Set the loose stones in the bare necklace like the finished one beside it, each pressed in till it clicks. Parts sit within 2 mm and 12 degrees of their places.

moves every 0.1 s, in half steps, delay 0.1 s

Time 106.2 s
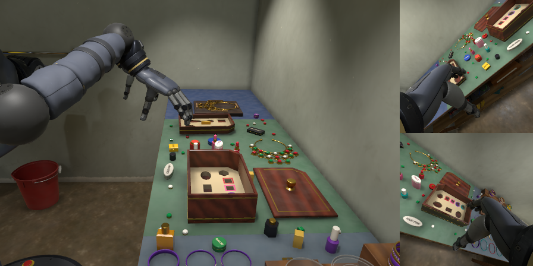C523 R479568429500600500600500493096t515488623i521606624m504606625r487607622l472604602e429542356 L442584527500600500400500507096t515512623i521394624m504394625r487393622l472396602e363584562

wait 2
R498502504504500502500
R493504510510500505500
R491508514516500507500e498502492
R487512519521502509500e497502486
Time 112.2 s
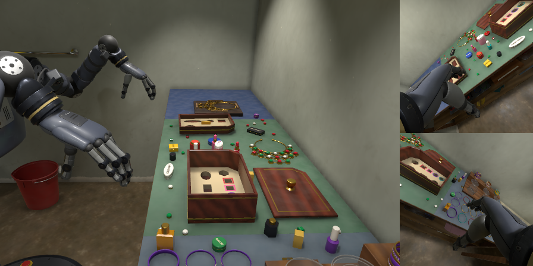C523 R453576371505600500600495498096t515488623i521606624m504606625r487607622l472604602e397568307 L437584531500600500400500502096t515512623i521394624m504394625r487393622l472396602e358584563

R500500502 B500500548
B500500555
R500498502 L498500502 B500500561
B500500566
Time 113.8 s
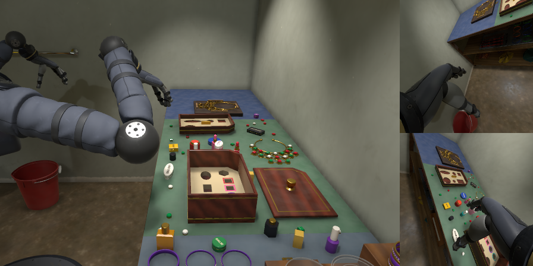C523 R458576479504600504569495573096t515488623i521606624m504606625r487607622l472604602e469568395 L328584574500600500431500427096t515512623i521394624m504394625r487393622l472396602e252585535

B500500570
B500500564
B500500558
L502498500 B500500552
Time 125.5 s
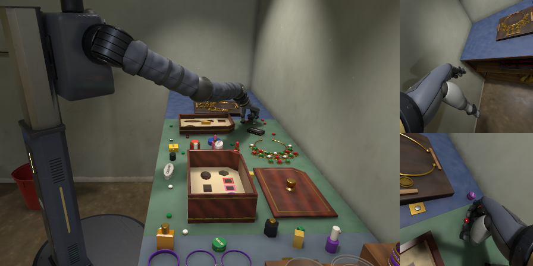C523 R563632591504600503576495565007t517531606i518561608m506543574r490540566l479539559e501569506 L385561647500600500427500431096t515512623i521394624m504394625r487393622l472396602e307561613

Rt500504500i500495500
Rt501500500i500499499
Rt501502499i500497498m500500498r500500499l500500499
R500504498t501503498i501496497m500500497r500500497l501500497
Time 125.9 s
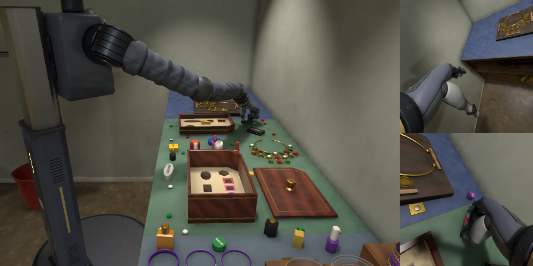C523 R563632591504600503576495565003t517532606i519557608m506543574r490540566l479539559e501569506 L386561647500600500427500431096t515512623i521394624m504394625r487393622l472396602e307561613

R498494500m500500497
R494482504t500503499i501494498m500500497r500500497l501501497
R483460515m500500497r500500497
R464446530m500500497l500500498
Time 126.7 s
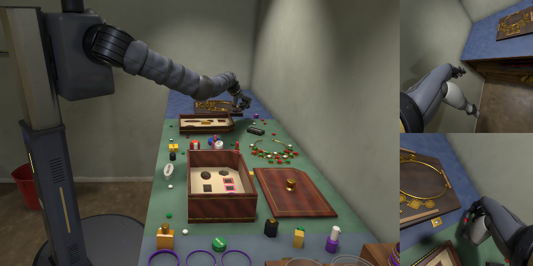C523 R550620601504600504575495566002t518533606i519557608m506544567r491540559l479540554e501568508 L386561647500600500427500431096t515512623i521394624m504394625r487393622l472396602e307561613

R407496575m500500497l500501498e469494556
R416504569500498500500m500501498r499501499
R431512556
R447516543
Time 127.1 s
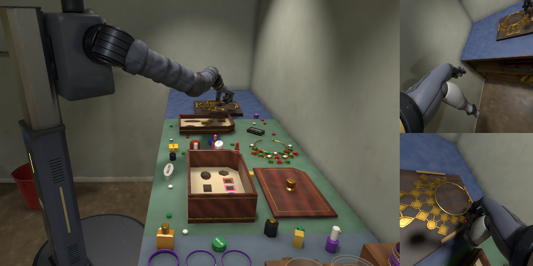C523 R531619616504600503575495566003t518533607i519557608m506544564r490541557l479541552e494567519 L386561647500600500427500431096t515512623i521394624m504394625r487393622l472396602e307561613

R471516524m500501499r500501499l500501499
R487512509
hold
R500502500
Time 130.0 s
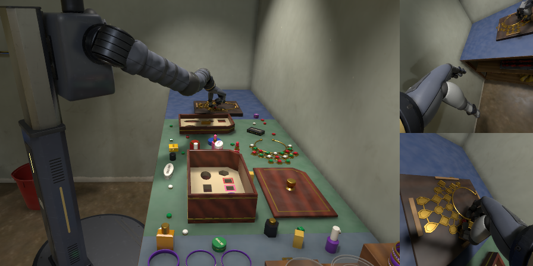C523 R523623623504600503574495567004t518533607i518561608m506543574r490540566l479539560e489568525 L386561647500600500427500431096t515512623i521394624m504394625r487393622l472396602e307561613

Rt500501499i500495500
Rt500502500i501495500
Rt500503500i501495500
Rt500503500i501495500
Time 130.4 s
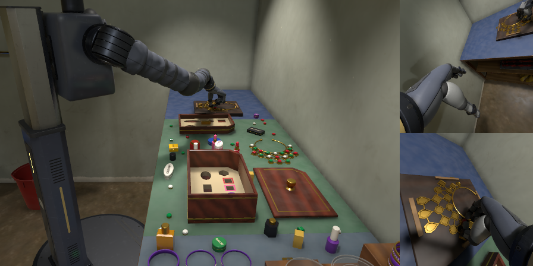C523 R523623623504600504574495567000t518535607i519556608m506543574r490540566l479539560e489568525 L386561647500600500427500431096t515512623i521394624m504394625r487393622l472396602e307561613

R500502500t500503500i500496500
R500508500t500503500
R500512500t500504500
R500516498t500504500
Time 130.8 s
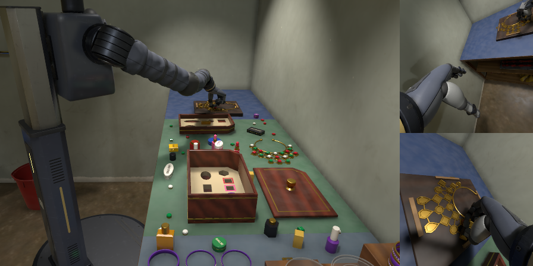C523 R523623623504600504574495567000t518539606i519551608m506543574r490540566l479539560e489568525 L386561647500600500427500431096t515512623i521394624m504394625r487393622l472396602e307561613

R502520498t500504500
R502524496t500501499i500497499l500500499
R502526496t501505497i501493496m500500498r500500498l500500498
R504526496t501509495i502489494m500500497r500500497l501500497
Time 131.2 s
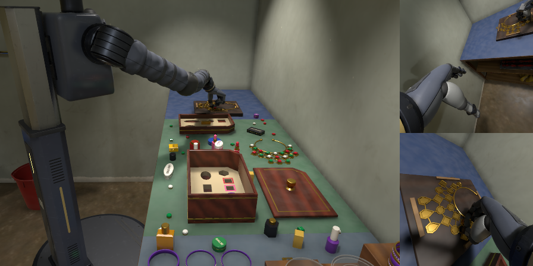C523 R523624623504600505574494567000t517541605i519552607m506543574r490540566l479539560e488568525 L385560647500600500427500431096t515512623i521394624m504394625r487393622l472396602e307561613

R502524494i502489494m500500497r500500497
Rt502510495m500500497r500500497l501500497
Rm500500497r500500497
R502504502500500500500m500500497r500500497l500500498 B500500500
Rm500500497r500500497l500500498
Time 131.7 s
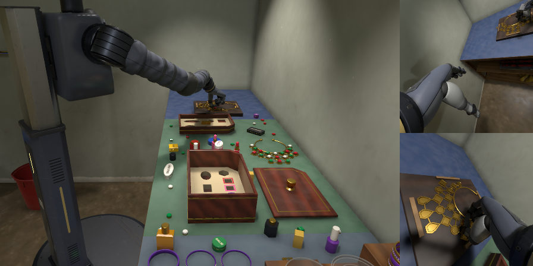C523 R523624623504600505574494567000t518540604i520552606m506543570r490540562l479539556e488569525 L385561647500600500427500431096t515512623i521394624m504394625r487393622l472396602e307561613

Rm500500497l500500498
R502504498m500500497r500501497l500501498
Rm500500497l500501498
R500500500m500501498
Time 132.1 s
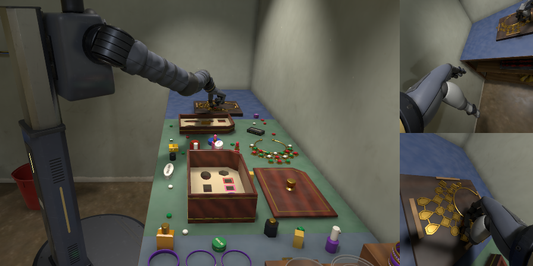C523 R523624624504600505573494568000t518541605i520550607m506543566r491540559l479539553e488569525 L386561647500600500427500431096t515512623i521394624m504394625r487393622l472396602e307561613

Rm500501498r499501499l500501499
Rm500501499
Ri502491494m500501499r500501499l500501499
Rt501508495i502492494
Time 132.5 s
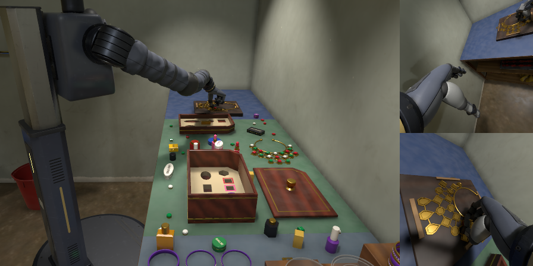C523 R523624624504600505574494567000t518541605i520550607m506544563r490541557l478541551e488568526 L386561647500600500427500431096t515512623i521394624m504394625r487393622l472396602e307561613

Rt501502498i501499497m500500502r500500501l500500501
Rt500491500i499511500m500500504r500499506l500499503 L500500500
Rt500484502i498520501m500497508l500499505
Rt499484503m500499509l500499504
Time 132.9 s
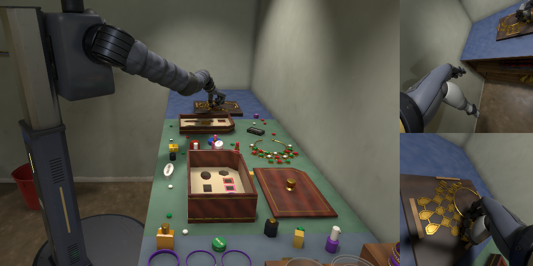C523 R523624624504600505574494567000t518536604i519556606m506545566r490540560l478541553e488569526 L386561647500600500427500431096t515512623i521394624m504394625r487393622l472396602e307561613

Rm500500507r500500502
Rt500497500r500500502l500500502
Ri499500500r500500502
Ri500499500r500500502l501500502
Rt500501500i500499500r500500502
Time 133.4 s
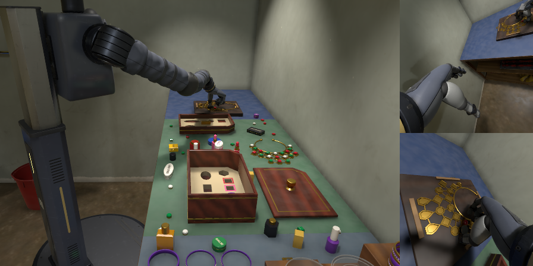C523 R523624624504600505574494567018t517524606i517570608m506544574r490540564l478540558e488569525 L386561647500600500427500431096t515512623i521394624m504394625r487393622l472396602e307561613

R500498500
R500492496498500500500i500499500l500499501
R501486490
R503482476
R505482456
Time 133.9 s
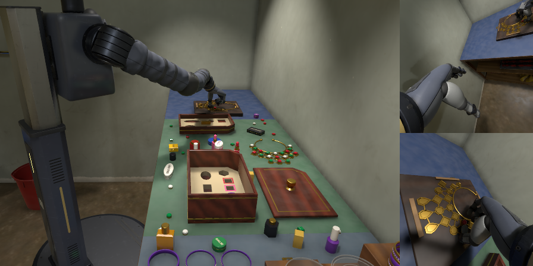C523 R523622623504600504574494568017t517525606i517569608m506544574r490540566l478539559e489568525 L386561647500600500427500431096t515512623i521394624m504394625r487393622l472396602e307561613

R508484428
R512488405
R515490385500502500500
R515494375e541514376
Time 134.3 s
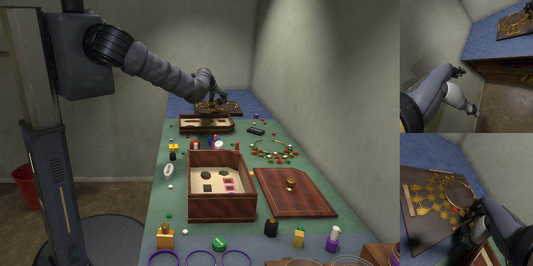C523 R525619609505600504574494567016t517525606i517569608m506544574r490540566l478539559e497573509 L386561647500600500427500431096t515512623i521394624m504394625r487393622l472396602e307561613

R516498371e536504374
R514500371498500502500e528498373
R514502371e518492373
R516504371e510484372
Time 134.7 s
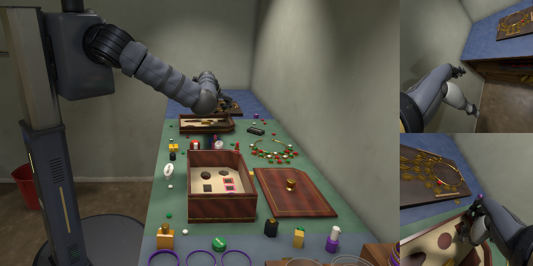C523 R528618582505600504574494567016t517525606i517569608m506544574r490540566l478539559e504575483 L386561647500600500427500431096t515512623i521394624m504394625r487393622l472396602e307561613

R518506371500502502500e503474374
R516510371
R516512371
R516516373
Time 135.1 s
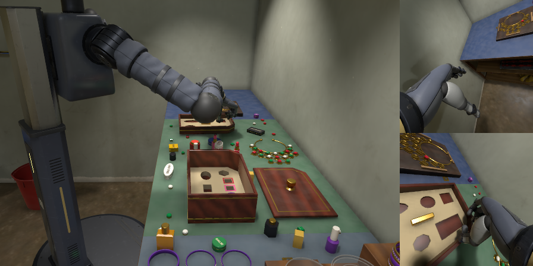C523 R532619555505600504575494566016t517525606i517569608m506544574r490540566l478539559e505570455 L386561647500600500427500431096t515512623i521394624m504394625r487393622l472396602e307561613

R515520379
R513524389
R511528413
R508530438
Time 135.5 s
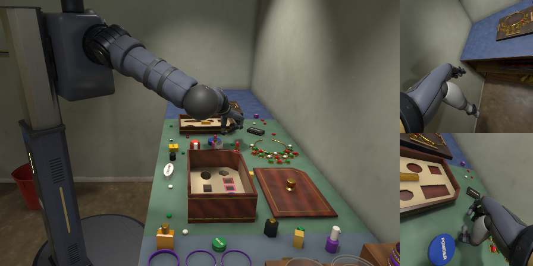C523 R535623529504600504575494566016t517525606i517569608m506544574r490540566l478539559e501558433 L386561647500600500427500431096t515512623i521394624m504394625r487393622l472396602e307561613

R504526466
R501516488
R500508498
hold
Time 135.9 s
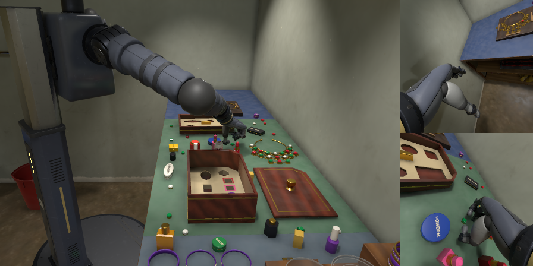C523 R536628520504600504575494566016t517525606i517569608m506544574r490540566l478539559e499554428 L386561647500600500427500431096t515512623i521394624m504394625r487393622l472396602e307561613

hold
hold
hold
R506514502498504500500t500504500i500495500
R510526505498508500500
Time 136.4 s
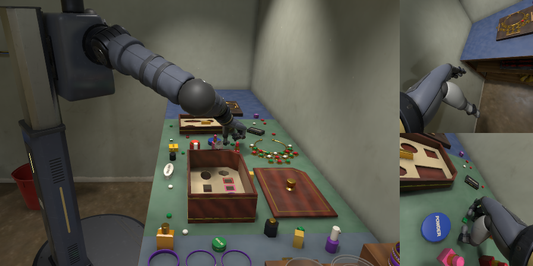C523 R536629520504600504575495566016t517525606i517568608m506544574r490540566l478539559e499554428 L386561647500600500427500431096t515512623i521394624m504394625r487393622l472396602e307561613

R506524504t500504500i500495500
R502512502i500495500
Rt500502500i500495500
Rt501502501i501495500
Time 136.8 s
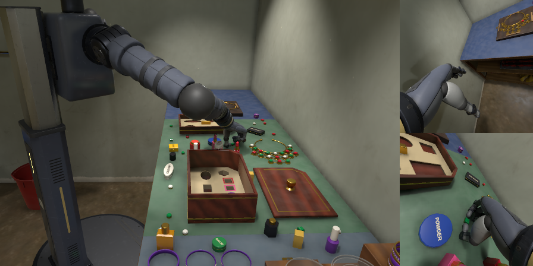C523 R537632521504600503577495563009t517529606i518562608m506544574r490540566l478539559e499557430 L385561647500600500427500431096t515512623i521394624m504394625r487393622l472396602e307561613

Rt501503501i501495500
Rt500504501i500495500
Ri500495500
R500506498t500501500i500499499
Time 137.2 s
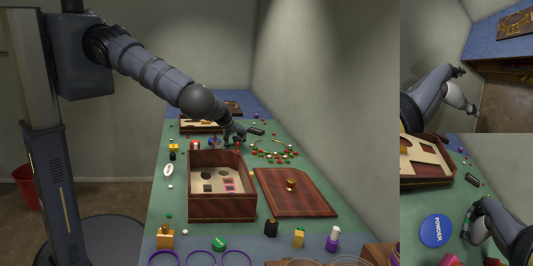C523 R537632521504600503577495563003t517532606i518557608m506544574r490540566l478539559e499558430 L385561647500600500427500431096t515512623i521394624m504394625r487393622l472396602e307561613

R500504498t501503498i501497497m500500497r500500498l501501498
R500496500i501496497r500500497
R500482506t500504499i501495498m500500497l501500497
R498460526i501494498m500500497r500500497l500500498
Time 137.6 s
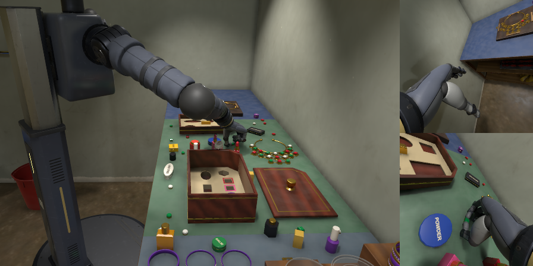C523 R537632521504600503577495563002t518534606i519557608m507544572r490540564l479540557e499557430 L386561647500600500427500431096t515512623i521394624m504394625r487393622l472396602e307561613

R495448548500498500500m500500497r500500497l500500498e517500525
R493448582500496500500t500503498m500500497r500500497l500500498
R492456608500496500500
R491470622500496500500m500500497r500500497l500501498
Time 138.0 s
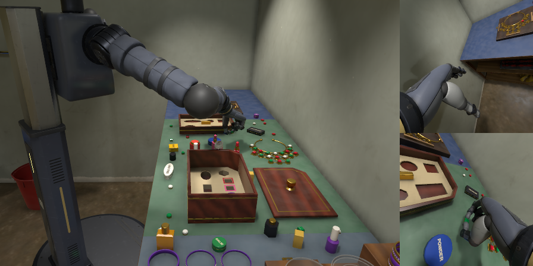C523 R536622534504600503576495565002t518533606i519557608m507544568r490540560l479540555e502559435 L386560647500600500427500431096t515512623i521394624m504394625r487393622l472396602e307561613

R491480626500494500500
R489488626500494500500m500500497l500501498
R489492626500494500500m500500497r499501498l500501498
R491498626500494498500
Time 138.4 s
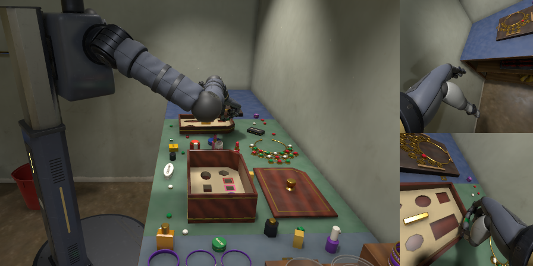C523 R534618560503600503574496568002t518534606i519557608m507544565r491540558l478541552e506570458 L386561647500600500427500431096t515512623i521394624m504394625r487393622l472396602e307561613

R491502626502496498500e497512620
R489506626502496500500m500501499r500502499
R491506626502496500500
R489510626500494498500
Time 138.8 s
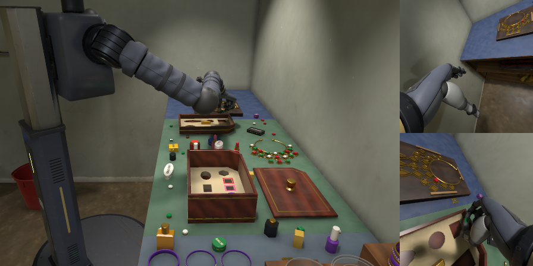C523 R531618587503600503571496570002t518534606i519557608m507545563r490542556l478542551e505573485 L386561647500600500427500431096t515512623i521394624m504394625r487393622l472396602e307561613

R491512622500494498500
R492514606
R493516586502498498500
R496516560502498498500
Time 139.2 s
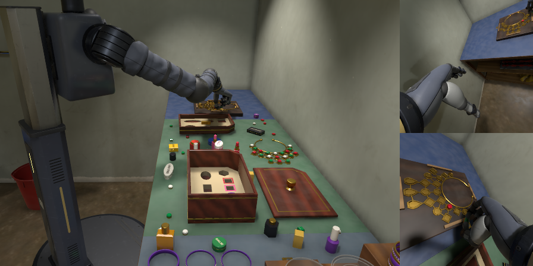C523 R529621612503600502569496573002t518534606i519557608m507545562r490543556l478542551e498571510 L386561647500600500427500431096t515512623i521394624m504394625r487393622l472396602e307561613

R500514536
R503514516
R502516504502500500500
R502512498
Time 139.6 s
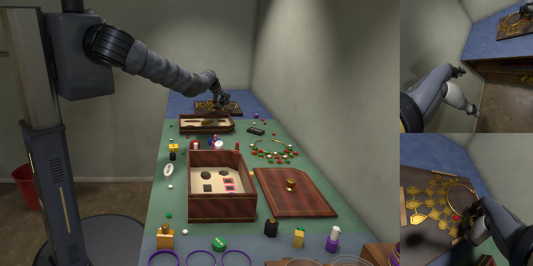C523 R529624619504600503568495573002t518534606i519557608m507545562r490543556l478542551e492569521 L386561647500600500427500431096t515512623i521394624m504394625r487393622l472396602e307561613

R500508498
R500504498
hold
hold
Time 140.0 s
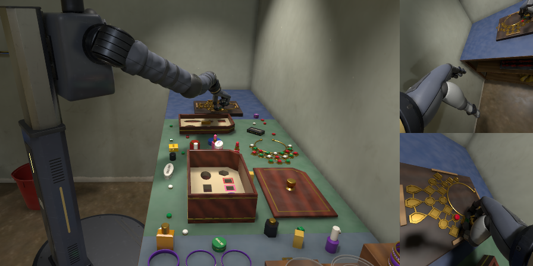C523 R529625619504600504568495573002t518534606i519557608m507545562r490543556l478542551e491569521 L386561647500600500427500431096t515512623i521394624m504394625r487393622l472396602e307561613

R500500500t500502499i500496498
Rt500501499i500499499
R500498500t500499500i500501500
R500496500t500497500i500502500
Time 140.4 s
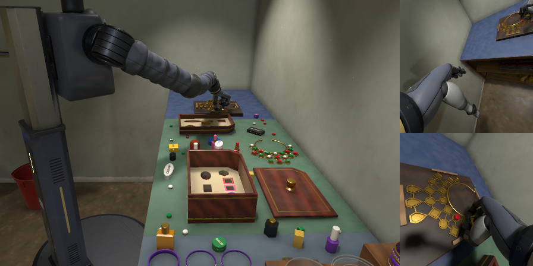C523 R529625619504600504568495573003t518534606i518558608m507545562r490543556l478542551e492569521 L386561647500600500427500431096t515512623i521394624m504394625r487393622l472396602e307561613

R502490498t500496500i500503500
R504484496t500495502i500504500
R504488496t500497500i499505500m500499505r500500503l500499501
Rt500500499m500499506r500499504l501498505
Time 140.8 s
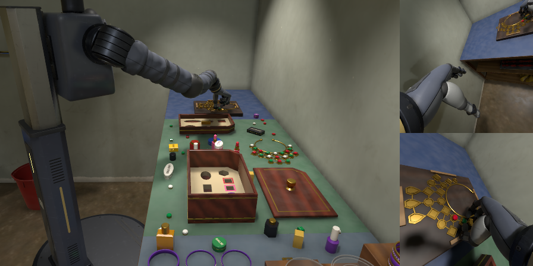C523 R529623618504600504568495573010t517529607i518562608m507545563r490543556l478541551e492569520 L386561647500600500427500431096t515512623i521394624m504394625r487393622l472396602e307561613

Rt500501499m500500507r500498507l500499504
Rm500500506r500499504l500499503
R498498500t500504500i501495499m500500506r500499506l500499505
R498498502500498500500t500505500i501494499l501499504
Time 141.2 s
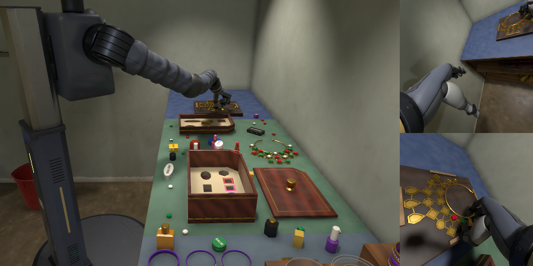C523 R529623618504600504568495573010t517529606i517564608m507544571r490541562l478540556e493569520 L386561647500600500427500431096t515512623i521394624m504394625r487393622l472396602e307561613

R496498502i501494500
Rt500503500i500495500
Ri500495500
Rt500502500i501495500
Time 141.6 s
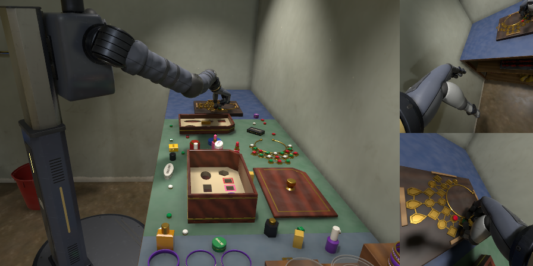C523 R529622619504600504567495574001t518534606i518557608m507544574r490540566l479539560e493569520 L386561647500600500427500431096t515512623i521394624m504394625r487393622l472396602e307561613

R500502498t500503500i501495500
Rt500503500
R500502500t500503500
R500506500t500504500
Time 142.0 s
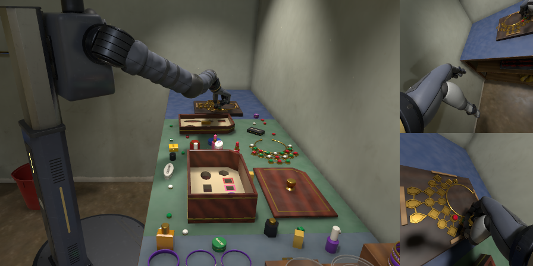C523 R529623619504600504567495574000t518537607i519552608m507544574r490540566l479539560e493569520 L386561647500600500427500431096t515512623i521394624m504394625r487393622l472396602e307561613

R500512500t500504500
R500514500t500505500
R500520498t501503498i501495498m500500499r500500499l500500499
R500524498t501507496i501491495m500500497r500500497l500500498
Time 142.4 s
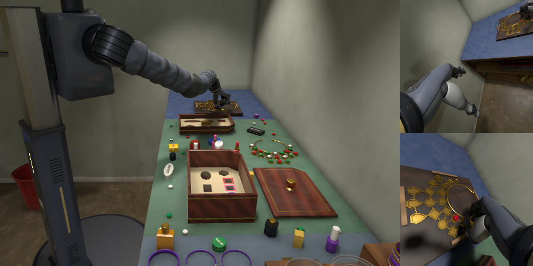C523 R529623619504600504567494574000t517541606i520552608m507544574r490540566l479539559e492569521 L385560647500600500427500431096t515512623i521394624m504394625r487393622l472396602e307561613

R502526496t502510494i502488493l501500497
R502524496m500500497r500500497
Rm500500497r500500497l501501497
Rm500500497r500500497
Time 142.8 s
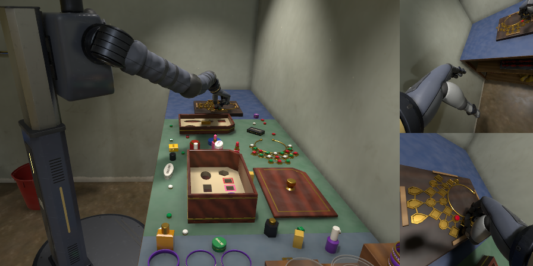C523 R528624619504600505567494574000t516541605i520550607m507544571r490540563l479539557e491569521 L385560647500600500427500431096t515512623i521394624m504394625r487393622l472396602e307561613

Rm500500497r500500497l500500498
R504504502500500500500m500500497r500500497l500500498
Rm500500497l500500498
Rm500500497r500501497l500501498
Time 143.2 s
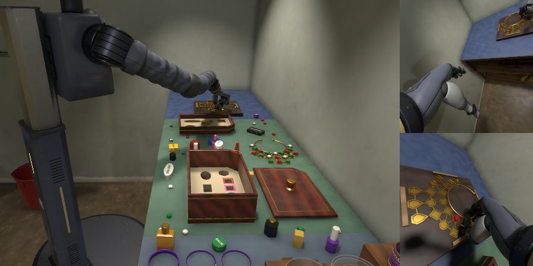C523 R528624620504600505567494574000t516541605i519550607m507544567r490540559l479539553e491569521 L385561647500600500427500431096t515512623i521394624m504394625r487393622l472396602e307561613

Rm500500497
Rl500501499
R500500500m500501498r499501499l500501499
Rl500501499
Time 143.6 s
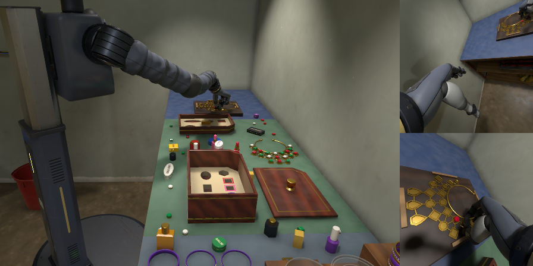C523 R529624620504600505567494574000t516541605i519550607m507544563r490541557l478541552e491569521 L385561647500600500427500431096t515512623i521394624m504394625r487393622l472396602e307561613

Rt503510494i502491493r500501499
Rr500502499
Rt503509494i503492493r500501500
Rt502502497i501499496m500499503r500500502l500499501
Rt501491500i499511500m499499507r500498506l501498506
Rt500483502i498520502m499500507l501498505
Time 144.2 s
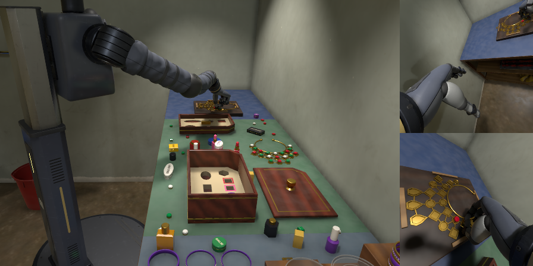C523 R529624620504600505567494574000t516541604i519551606m507545563r490543557l478541551e491569521 L386561647500600500427500431096t515512623i521394624m504394625r487393622l472396602e307561613

Rt500484503m500500506r500498507
Rt500490501m500500505r500499505l500500502
Rt500497500m500499504r500499503l500500502
Ri500500499r500500501
